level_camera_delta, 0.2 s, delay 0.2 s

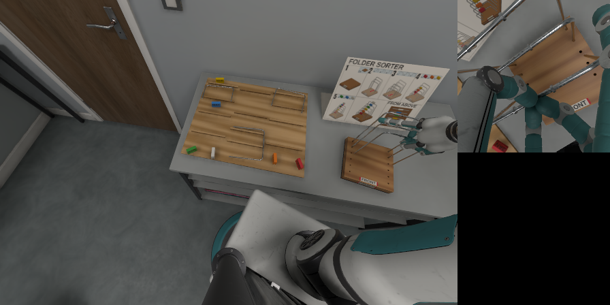R 607 548 312, 11 91 39, -33 41 -85, 2, tips 0 -8 132, 89 -29 145, 6 7 133, -6 8 134, -99 -32 141. Base. Camera 765, 0 90 43, 100 0 0

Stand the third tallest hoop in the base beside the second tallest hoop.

R501507507500500500498t500510492i500500500m493492493r509490489l498500498 B500500500
